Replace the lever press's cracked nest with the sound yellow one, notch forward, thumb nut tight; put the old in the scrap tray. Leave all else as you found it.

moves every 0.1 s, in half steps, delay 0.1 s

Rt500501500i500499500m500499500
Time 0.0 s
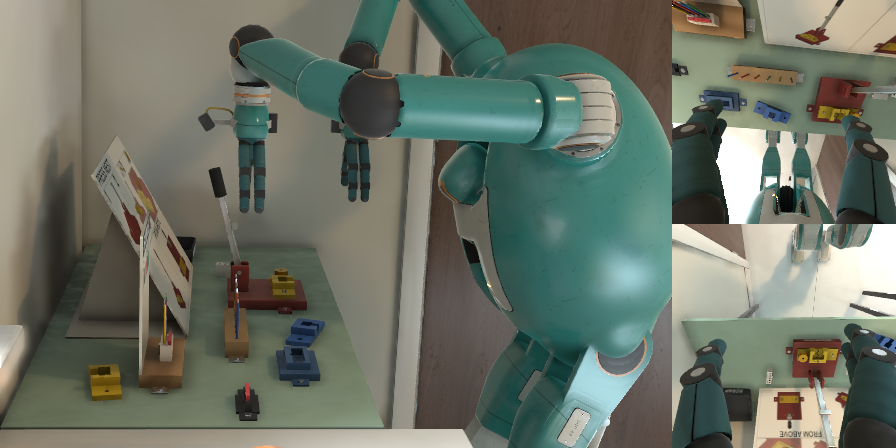C513 R511593735499600499517500402126t500425646i512574647m488574647e535489790 L470586662501600499484501599126t500575645i512426647m488426647e516540605

Rt500509500i500491500m500491500
R500498500t500512500i500488500m500488500e499506508
Rt500511499i500489499m500489499e497508510
Rt500508499i500490499m500490499
Rt500506500i500489500m500489500
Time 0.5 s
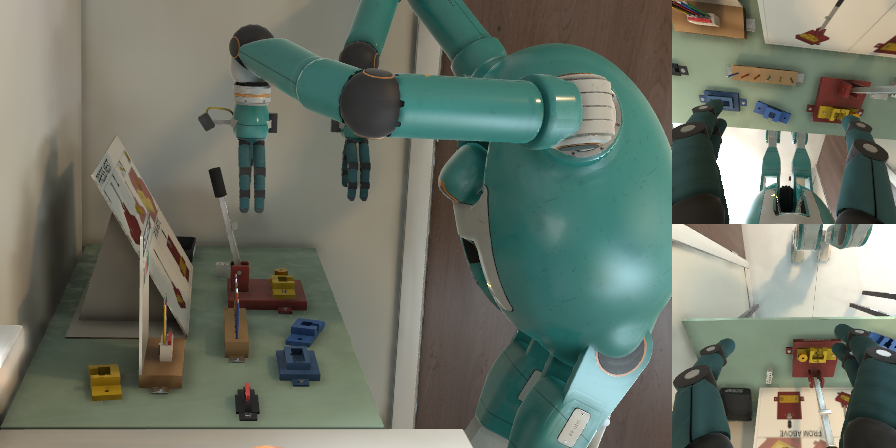C513 R511593735499600499517500401105t500438645i512560647m488560647e534490791 L470586662500600499483501599126t500575645i512426647m488426647e516540605

Rt500506500i500488500m500488500
Rt500506500i500488500m500488500
Rt500507500i500488500m500488500
Rt500508500i500488500m500488500
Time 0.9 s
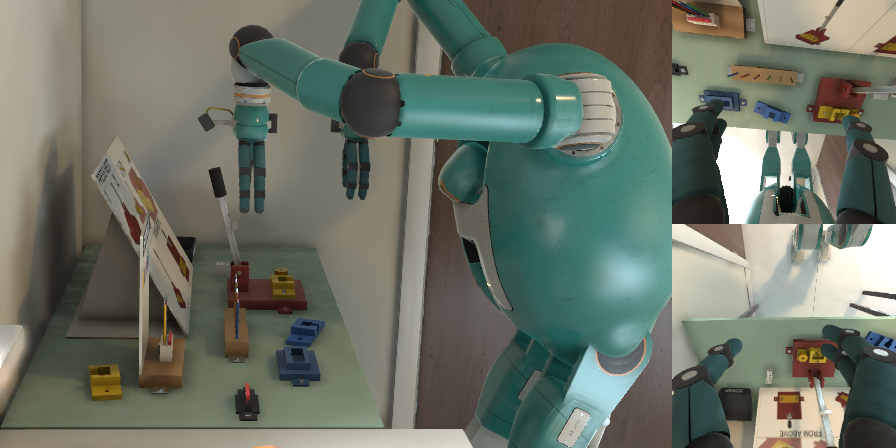C513 R511593735499600499517500401083t500446646i512546646m488546646e534490791 L470586662501600499483501599126t500575645i512426647m488426647e516540605

Rt500509500i500488500m500488500
Rt500509500i500488500m500488500 L500498494500494500500t500495500i500505500m500505500
Rt500509500i500488500m500488500 L502494470500474500500t500488500i500512500m500512500
Rt500509500i500488500m500488500 L502488444500452500500t500488500i500512500m500512500
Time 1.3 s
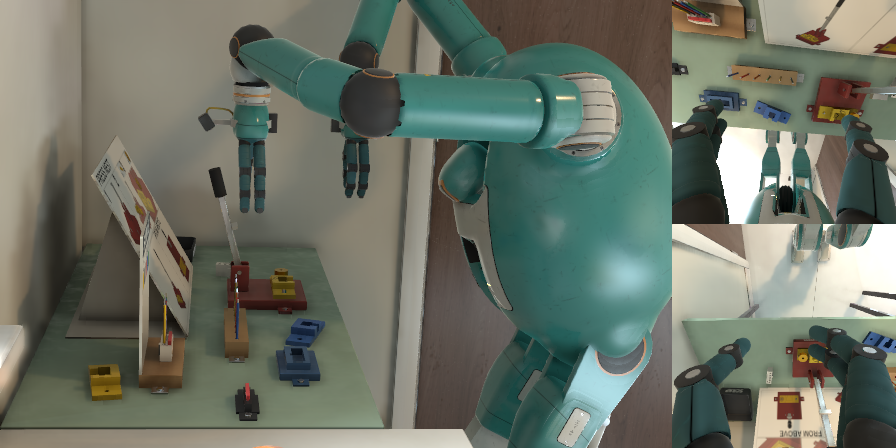C513 R511593735499600499517500401059t500456646i512532647m488532647e534490791 L470586661501600499479501598125t500572646i512430647m488430647e517540603

Rt500512500i500495500m500495500 L503482422500436500500t500490500i500511500m500511500
Rt500512500i500495500m500495500 L504478412500424500500t500493500i500511500m500511500
Rt500512500 L506478407500420500500t500495500i500511500m500511500e536480438
Rt500504499i500496499m500496499 L504480408500420500500t500495500i500511500m500511500e540470439
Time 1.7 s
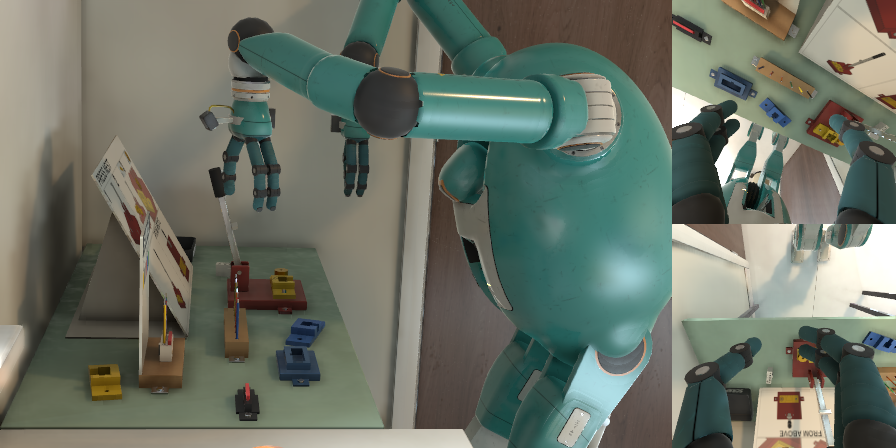C513 R511593735499600499517499401036t500470646i512523647m488523647e534490791 L471582644500600499434501575097t500559646i512445647m488445647e524537590

Rt500515495i500486496m500486496 L504478408500418500500t500494500i500511500m500511500e541472445
Rt500503500i500498500m500498500 L504476408500420500500t500492500i500511500m500511500
Rt500512497i500493498m500493498 L504480414500426500500t500491500i500511500m500511500
Rt500498502i500506502m500506502 L503484422502432500500t500491500i500505500m500505500
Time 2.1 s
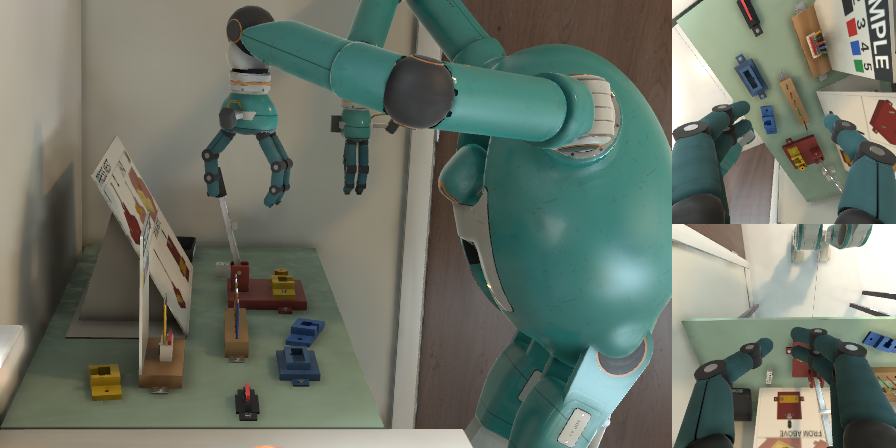C513 R511593735499600499517499401019t500480644i512516645m488516645e534491792 L472577623500600500403500524076t500551646i512458647m488458647e532532580

L504486432500442500500t500491500i500504500m500504500
Rt500495502 L502488446500454500500t500492500
L500492472500474500500t500501500i500503500m500503500
L499498492t500492498i500510498m500510498
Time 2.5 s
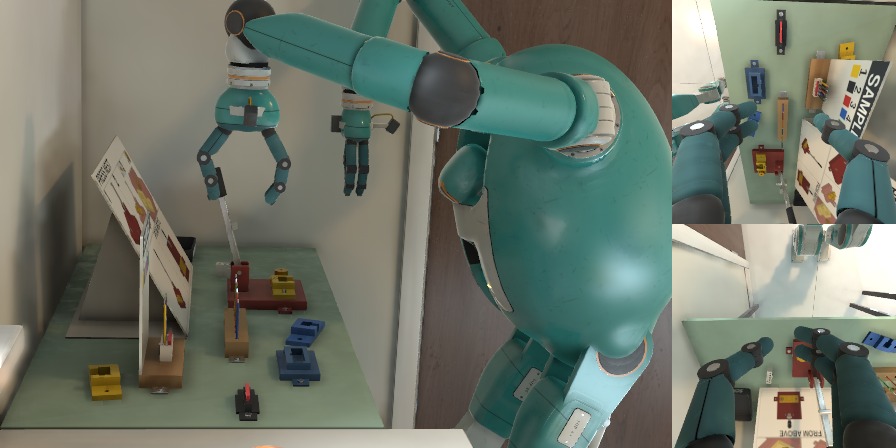C513 R511593735499600499517500401024t500479645i512520647m488520647e534491792 L473574610500600500401500484061t500541646i512463647m488463647e537531575

Lt500496500i500501500m500501500
Lt500490498i500505499m500505499
L500500500500500500500t500500501i500496500m500496500
Lt500502500i500496500m500496500 B503504499
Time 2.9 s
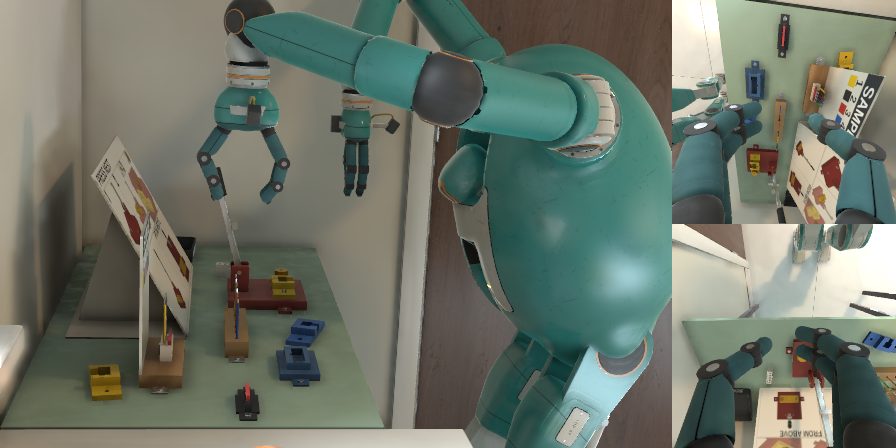C513 R511593735499600499517500401025t500478645i512520647m488520647e534491792 L472574610500600500402500483049t500534645i512468646m488468646e537531575

B508511498
Lt500501500 B514518497
B519523496
B523528495
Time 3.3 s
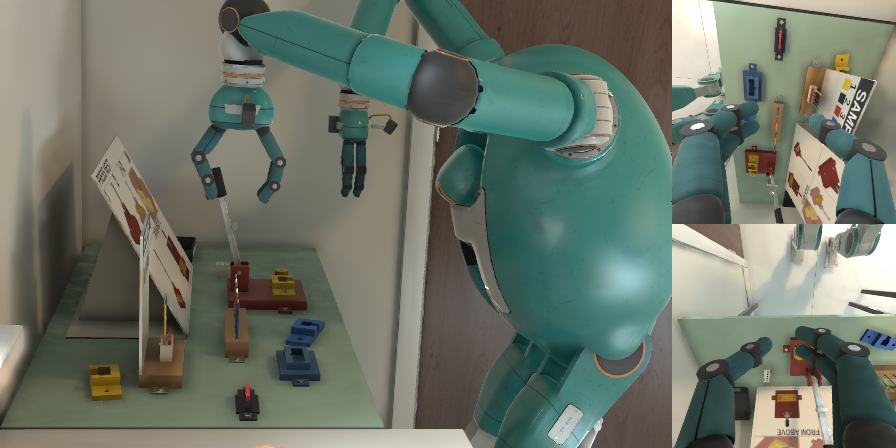C513 R509593730499600499517499401025t500478645i512520647m488520647e531491784 L469574605500600500401500483056t500537645i512464646m488464646e532531568

B526531495
B527532495
B526533494
B525532494
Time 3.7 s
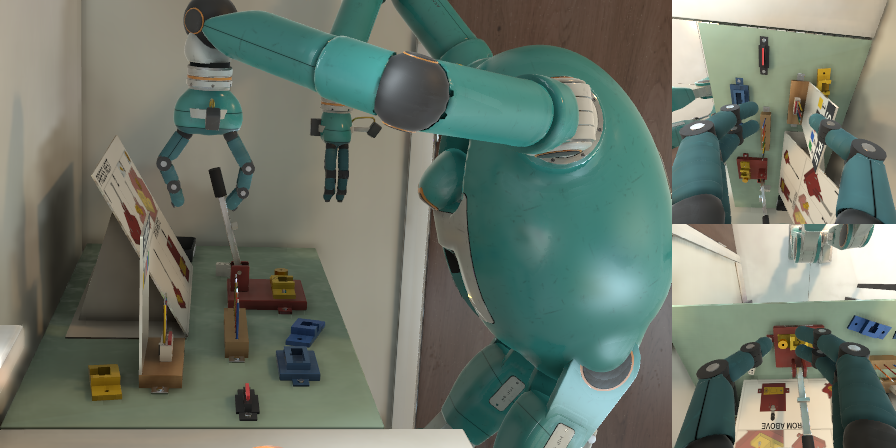C513 R500593715499600499515500401025t500478645i512520647m488520647e523491770 L458574591500600500401500485056t500537645i512464646m488464646e521531553

B524529495
B521525496
B516520497
B511514498
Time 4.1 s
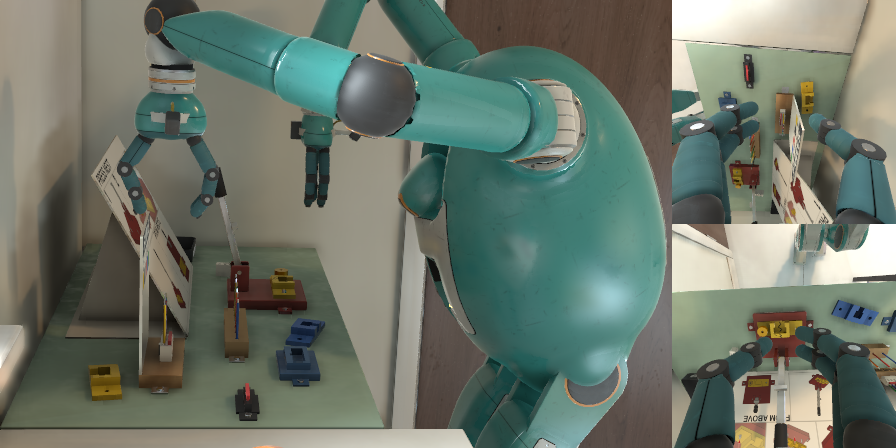C513 R492593703499600500514500401025t500478645i512520647m488520647e517491758 L449575579500600500401500486056t500537645i512464646m488464646e512531542

B505507499
hold
hold
hold
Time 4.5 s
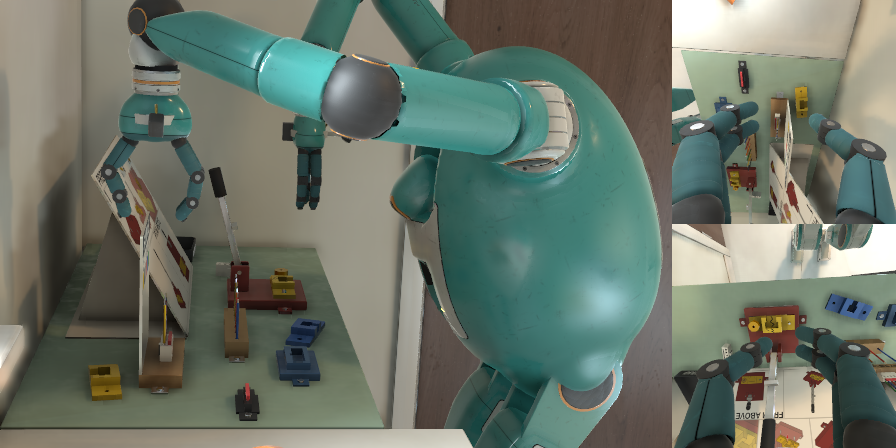C513 R491593700499600500513500401025t500478645i512520647m488520647e516491756 L447574577500600500401500487056t500537645i512464646m488464646e511531540

hold
hold
hold
hold
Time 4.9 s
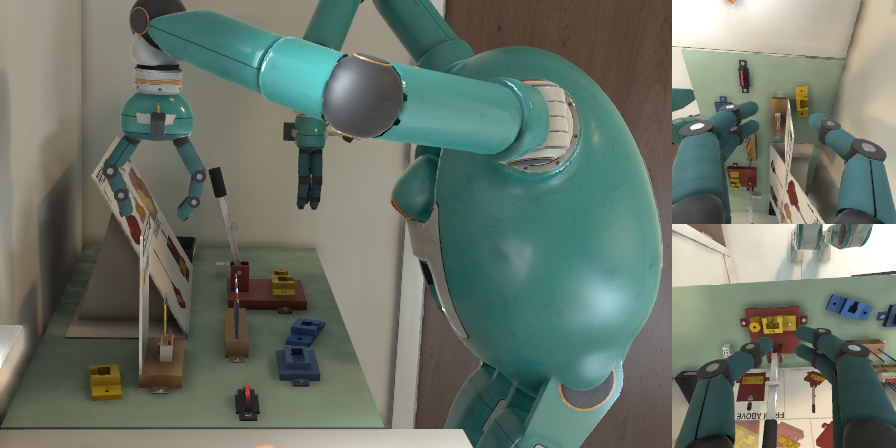C513 R491593700499600499513500401025t500478645i512520647m488520647e516491756 L447574577500600500401500487056t500537645i512464646m488464646e511531540

hold
R498500502500502500500
R497498506500506502500
R493496511500514502500
R490496517500520504500
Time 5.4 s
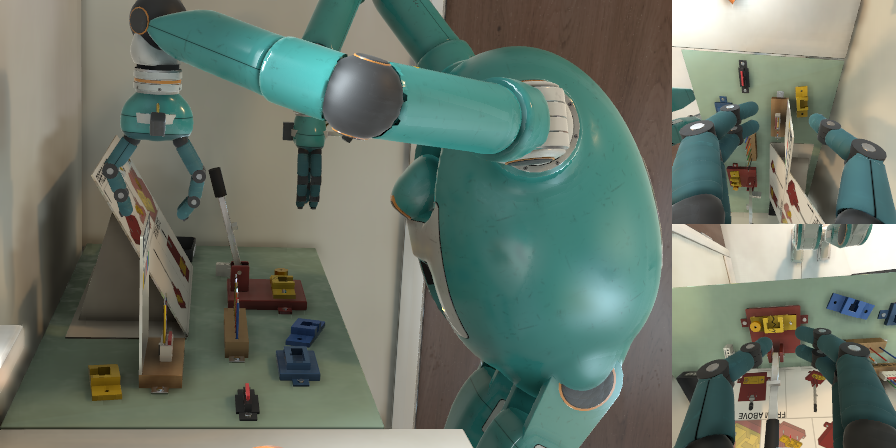C513 R491593701498600499510500400025t500478645i512520647m488520647e517491757 L447574577500600500401500487056t500537645i512464646m488464646e511531540

R486496524500526504500
R485494528501532506500
R483492532501540506500
R482492536501546506500
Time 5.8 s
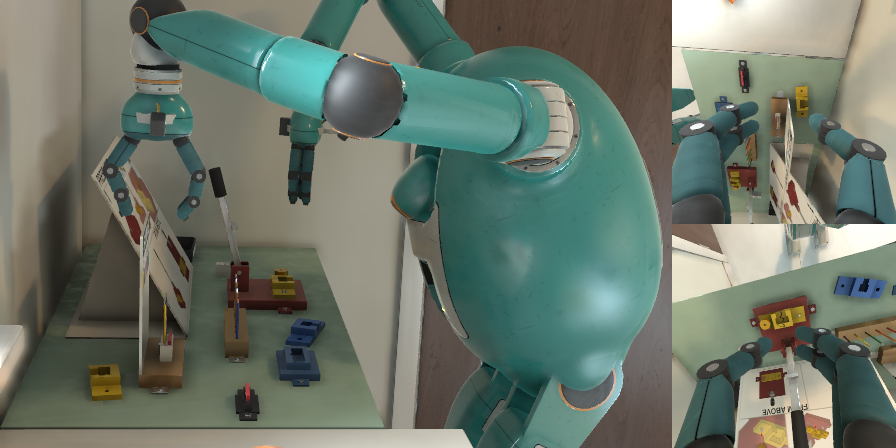C513 R487591707495600500488500401025t500478645i512520647m488520647e521492762 L447574577500600500401500487056t500537645i512464646m488464646e511531540

R480492540499550508500
R482494542499554508500
R485496544497558506500
R485496546495562507500
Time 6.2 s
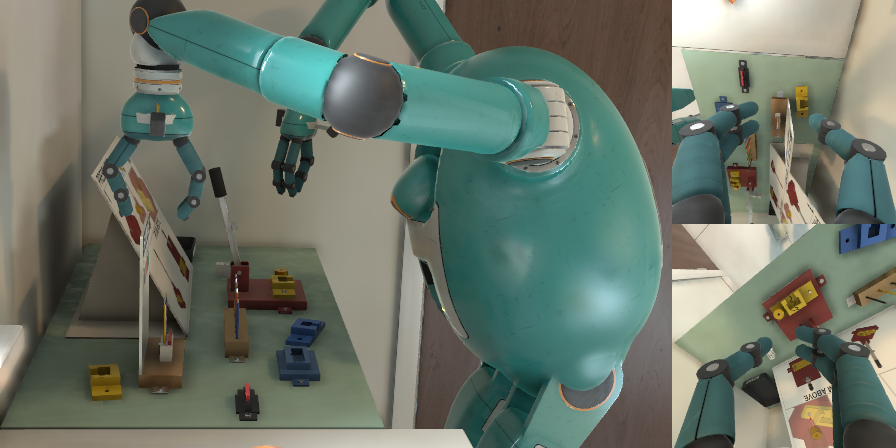C513 R483590716490600502450497413025t500478645i512520647m488520647e526495769 L447574577500600500401500487056t500537645i512464646m488464646e511531540

R487500546495566507500
R489504543492570505500
R490508541490572505500
R494514539490572503500
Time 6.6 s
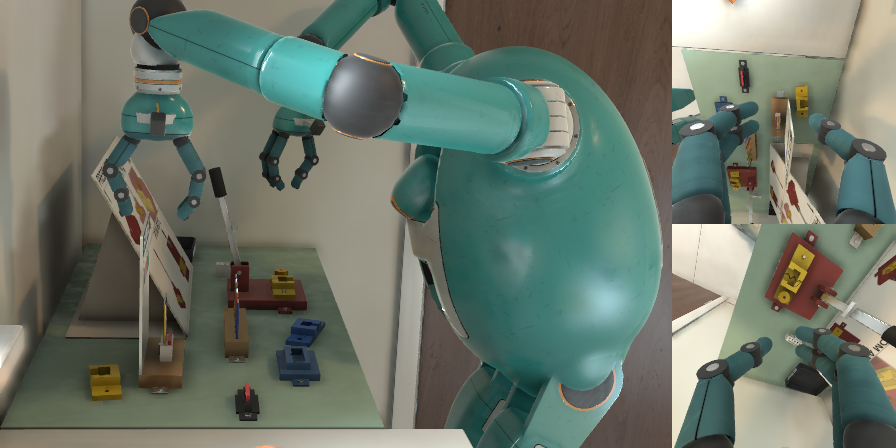C513 R480590726487599501415490449025t500478645i512520647m488520647e532501777 L447574577500600500401500487056t500537645i512464646m488464646e511531540

R496518535490572501500e516538533
R497522526488572501500e512548535
R498526520488572499500e505550532
R499530514488572497500e501550526
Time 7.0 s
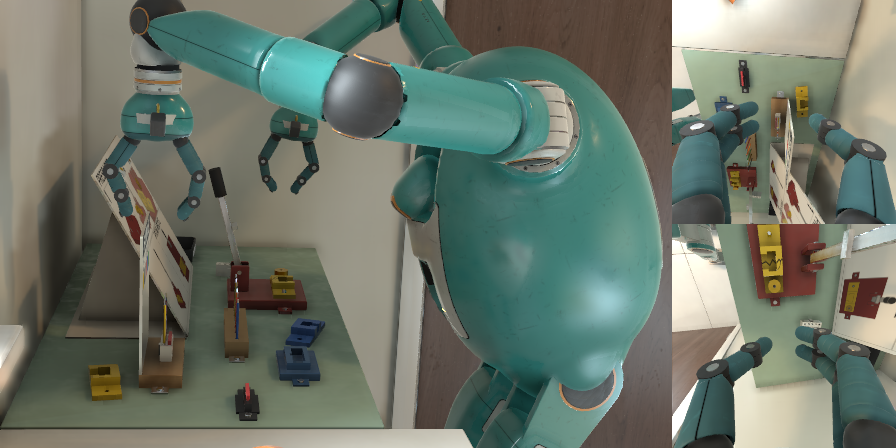C513 R479595732487599499401487502025t500478645i512520647m488520647e535510785 L447574577500600500401500487056t500537645i512464646m488464646e511531540

R501534508487568495500e494552523
R500534500489566493500e488552519
R502534496491564493500e486554516
R503538488491560493500e479552512
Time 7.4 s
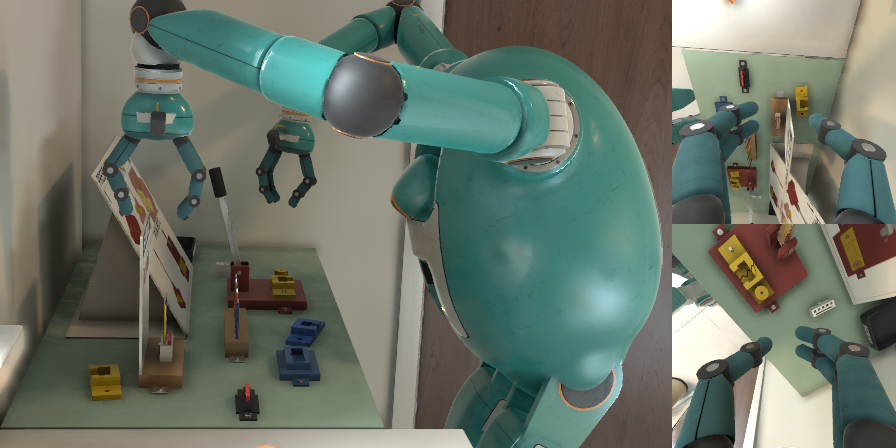C513 R479602734490599496415494552025t500478645i512520647m488520647e532522789 L447574577500600500401500487056t500537645i512464646m488464646e510531540

R502534484493558493500e474546505
R500534478495554492500e470546503
R504536477497550490500e468544499
R499528476497546492500e470538497
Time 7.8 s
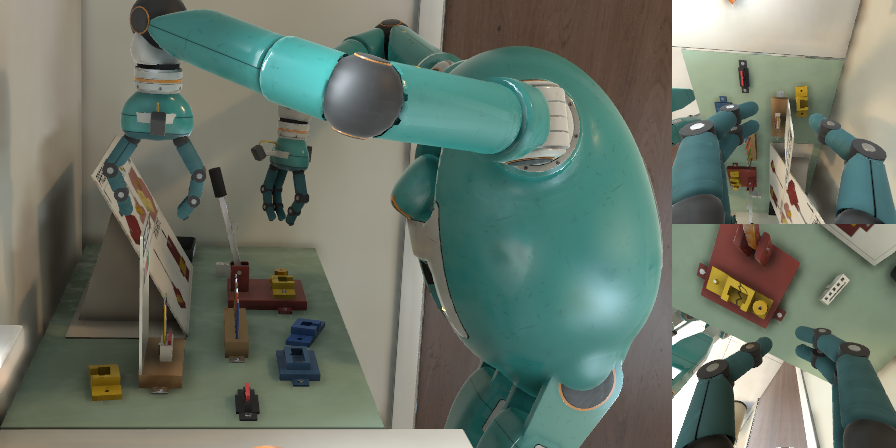C513 R480610730494600494444501583025t500478645i512520647m488520647e526532790 L447575577500600500401500487056t500537645i512464646m488464646e510531540

R501528476499542494500e467532495
R501526476501538494500e467530491
R501524476501536494500e469524491
R500516478502532496500e473518489
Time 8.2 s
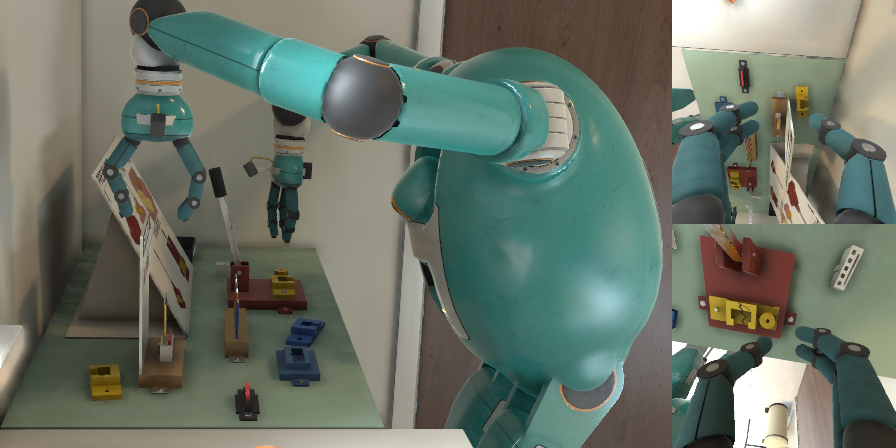C513 R480616724498600495472504596025t500478645i512520647m488520647e519539788 L447575577500600500401500487056t500537645i512464646m488464646e510532540

R502516482504528498500e472516487
R502518484504524498500e475514489
R500514484504520498500e477512490
R501508486504516498500e479506490
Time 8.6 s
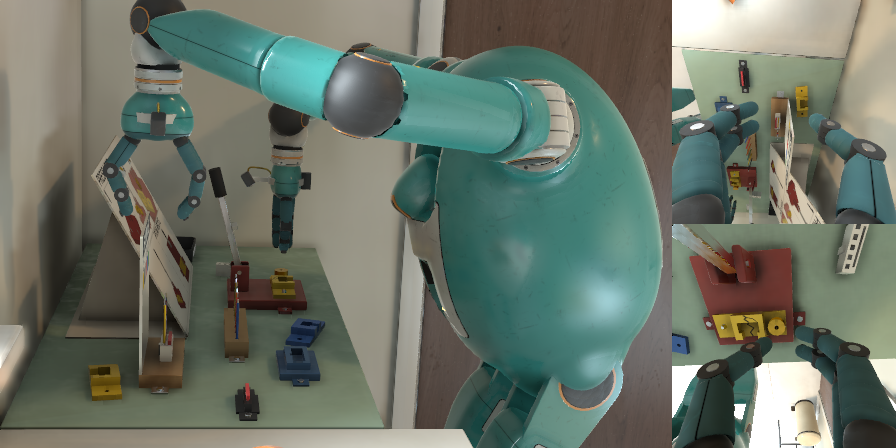C513 R480620720500600498492502600025t500478645i512520647m488520647e514542785 L447575577500600500401500487056t500537645i512464646m488464646e510531540

R501506490504512500500
R501506494502510500500
R500504496500506500500
hold
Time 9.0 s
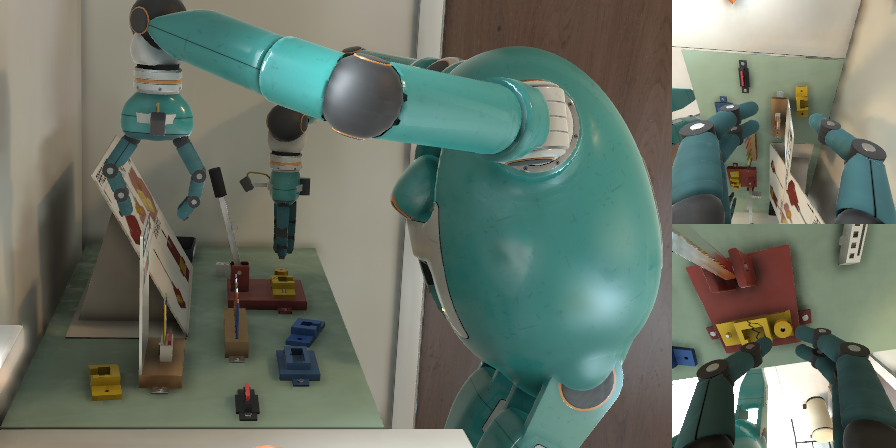C513 R481621718500600500501500600025t500478645i512520647m488520647e511543784 L447574577500600500401500487056t500537645i512464646m488464646e511531540

hold
hold
R502502500
R500506500
R500510500
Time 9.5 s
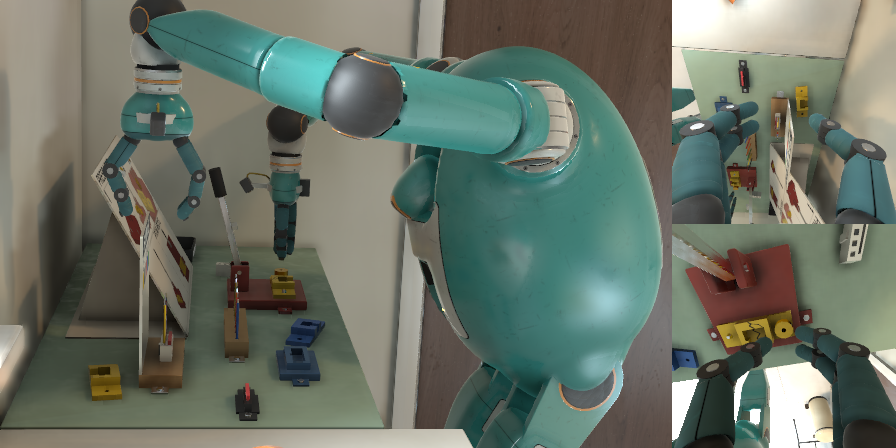C513 R481622718500600500502500600025t500478645i512520647m488520647e511544784 L447574577500600500401500487056t500537645i512464646m488464646e511531540

R500512500
R500512500
R500512500
R500510500
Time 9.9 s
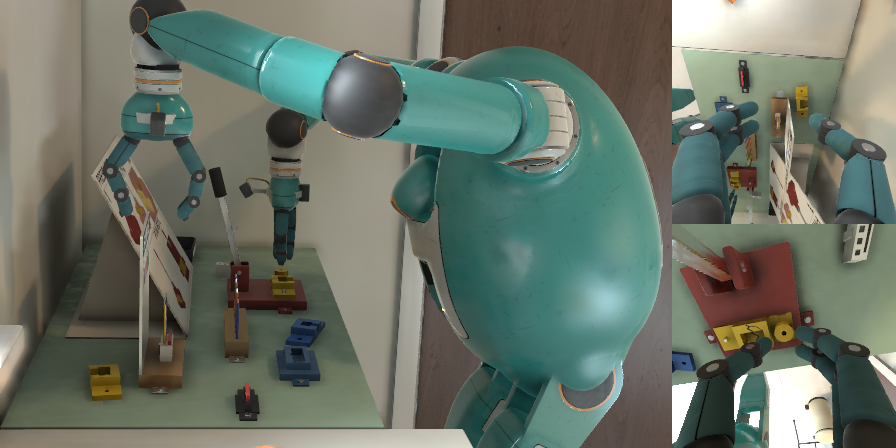C513 R480624718500600500501500600025t500478645i512520647m488520647e511545783 L447574577500600500401500487056t500537645i512464646m488464646e511531540

R498510500
R498510498
R500510498
R500510500
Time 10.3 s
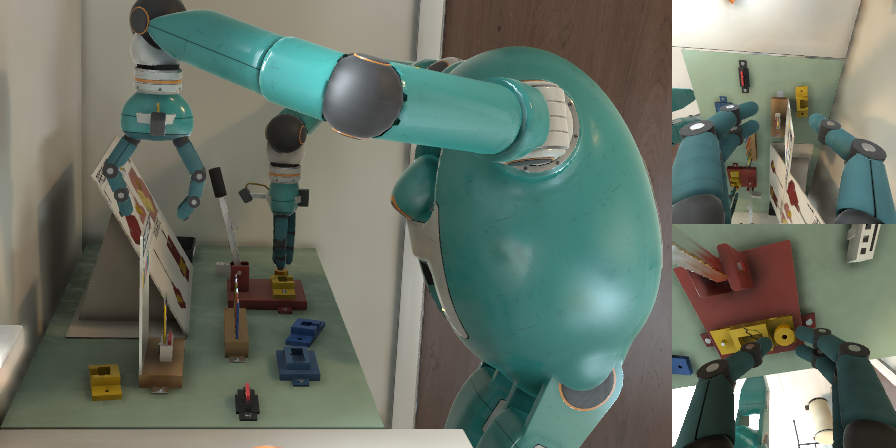C513 R480627718500600500501500600025t500478645i512520647m488520647e510547783 L447574577500600500401500487056t500537645i512464646m488464646e511531540

R500512500
R500512500
R500510500
R500510500
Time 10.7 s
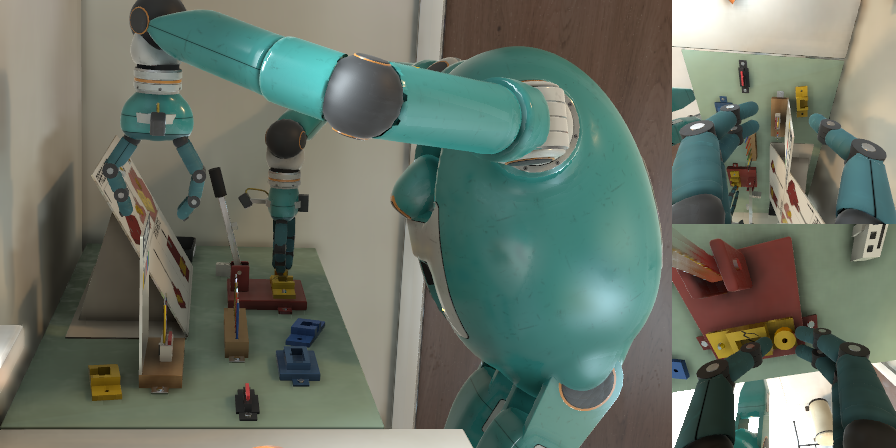C513 R480629718500600500501500600025t500478645i512520647m488520647e510548783 L447574577500600500401500487056t500537645i512464646m488464646e511531540

R500500500
hold
Rt500499501
hold
hold
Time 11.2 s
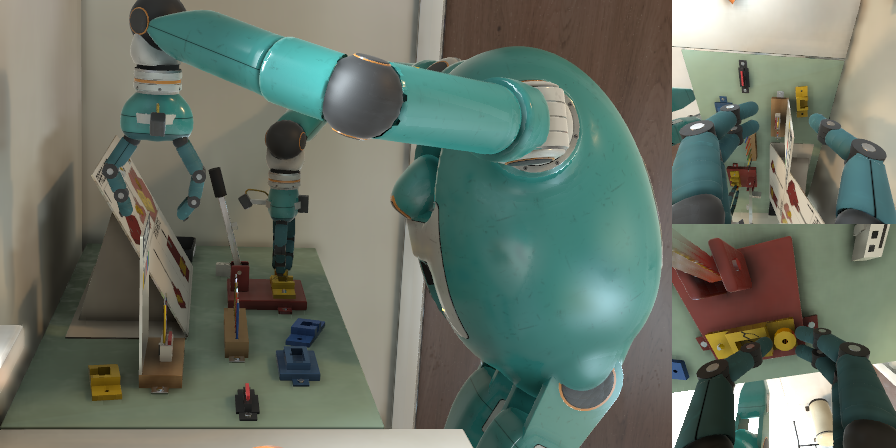C513 R480629718500600500501500600025t500478646i512520647m488520647e510548783 L447574577500600500401500487056t500537645i512464646m488464646e510531540

hold
Rt500501500i500498500m500498500
R500500502t500505500i500495500m500495500
R500500502502498500500
Rt500505500i500495500m500495500
R498500500500496500500t500500499i500495500m500495500
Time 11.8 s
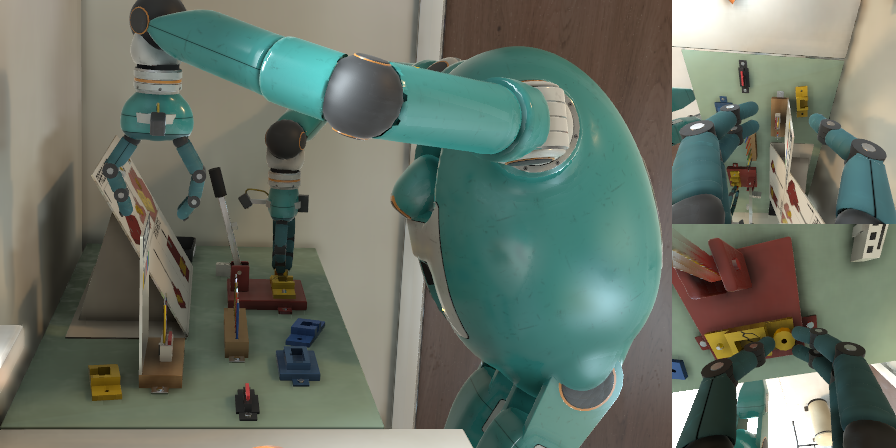C513 R480629718500600500501500600017t500482646i512516647m488516647e510548783 L447574577500600500401500487056t500537645i512464646m488464646e511531540

R498500500500494500500t500499500i500495500m500495500
R500500500500490500500t500502500i500499500m500499500
R500500500500478500500t500507498i500498499m500498499
R500500500500442500500t500508497m500497498
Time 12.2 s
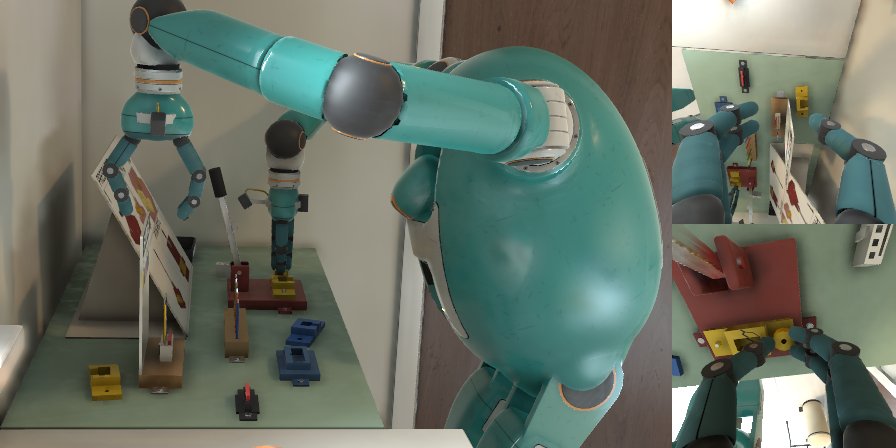C513 R480628718500600500491500600013t500483646i512513647m488513647e510548783 L447574577500600500401500487056t500537645i512464646m488464646e511531540

R500502500500404500500t500507498i500496498m500496498
R498502500498388500500t500505499m500496499
R498502500498386500500i500496499m500496499
R498502500500384500500t500504499e496490498
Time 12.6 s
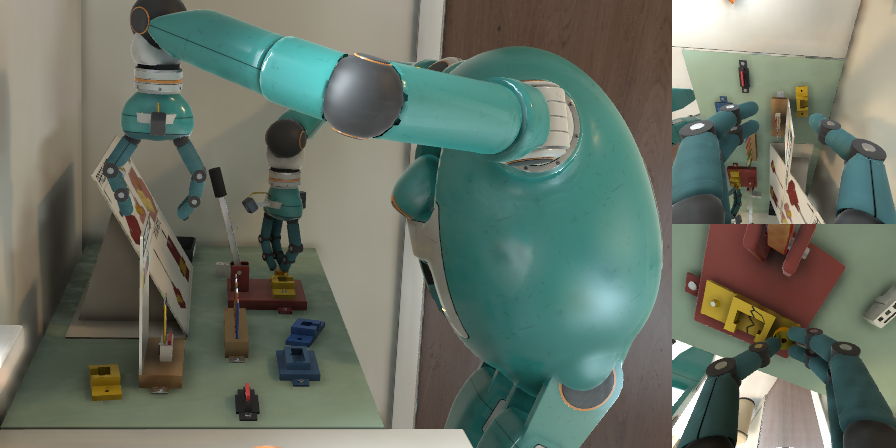C513 R480628718500600500424500565007t500488644i512512646m488512646e510547783 L447574577500600500401500487056t500537645i512464646m488464646e511531540

R498502500500384500500t500505498i500495498m500495498
R500504500500386500500t500506498m500494498
R500504500500384500500t500507497i500494497
R500504500500384500500
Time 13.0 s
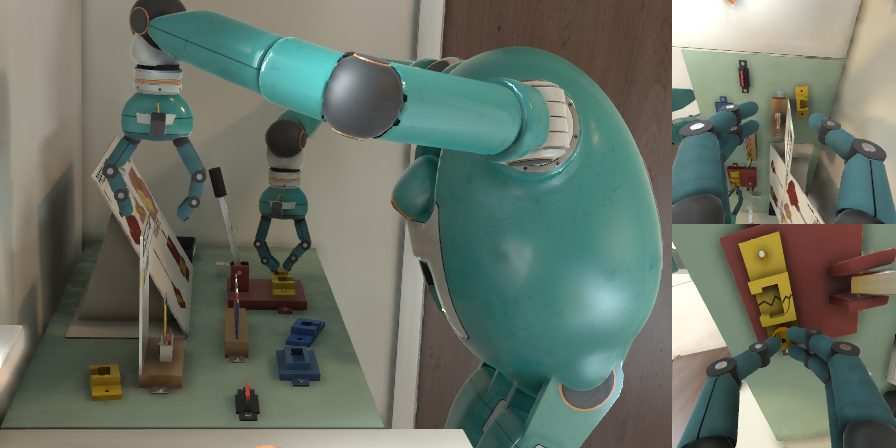C513 R480628718500600500401500484007t500488644i512512646m488512646e509546783 L447574577500600500401500487056t500537645i512464646m488464646e511531540

R498504500498384498500
R498504500498386498500e498490500
R500504500500386500500
R500504502500384500500
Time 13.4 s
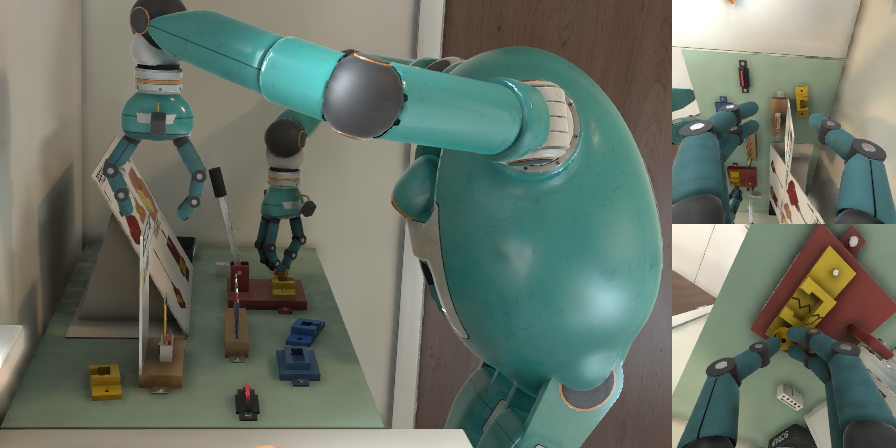C513 R480628718500600500448500414007t500488644i512512646m488512646e509544782 L447574577500600500401500487056t500537645i512464646m488464646e511531540

R498504502500384500500
R498504502498384500500
R498504502498386500500
R498504502500384500500e496492496
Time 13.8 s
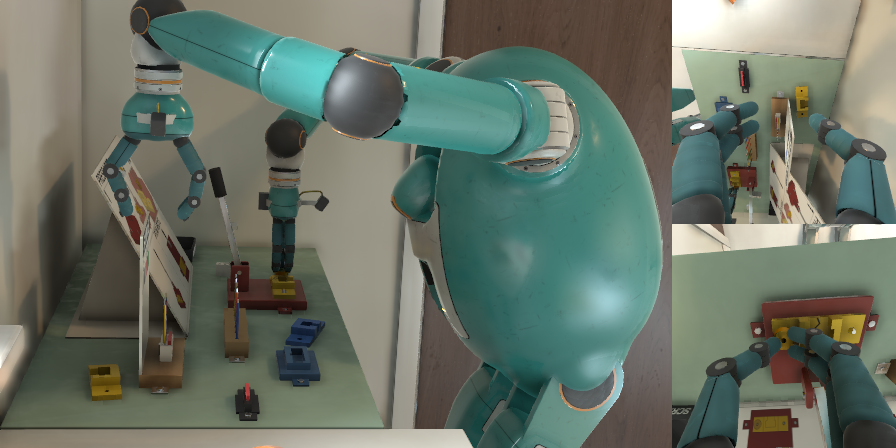C513 R480628718500600499533499405007t500488644i512512646m488512646e509543782 L447574577500600500401500487056t500537645i512464646m488464646e510531540

R498504500500384500500
R498504500500384500500
R498504500500386500500
R498504500500386500500
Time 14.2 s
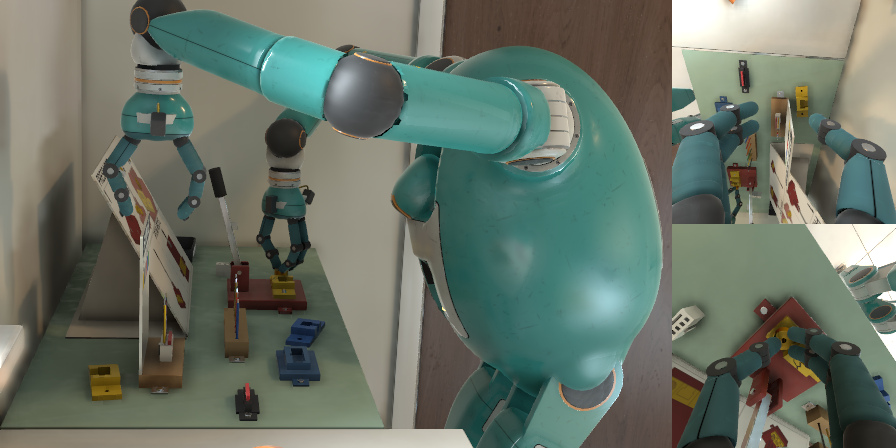C513 R480628718500600500593500463007t500488644i512512646m488512646e508542782 L447574577500600500401500487056t500537645i512464646m488464646e511531540

R498504500500384500500
R498504500498384500500
R498504500498384500500e496492496
R498504500500384500500
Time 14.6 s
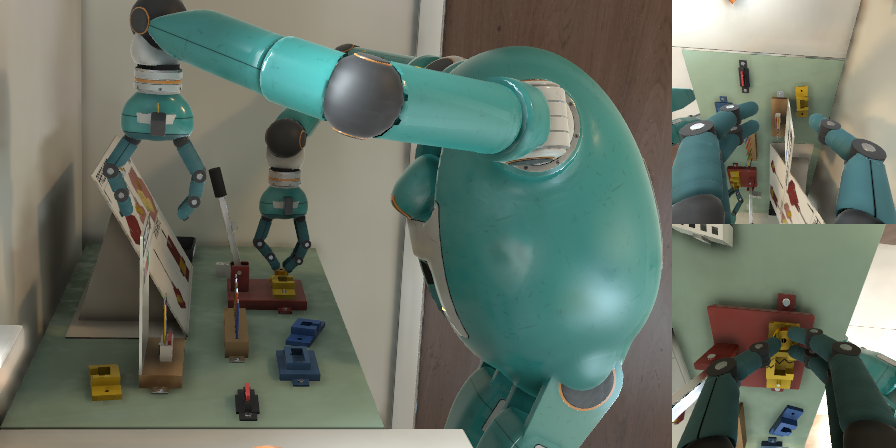C513 R480628718500600500588500548007t500488644i512512646m488512646e508541781 L447574577500600500401500487056t500537645i512464646m488464646e510531540

R498504500500392500500
R498504500500432500500
R498504500500476500500
hold
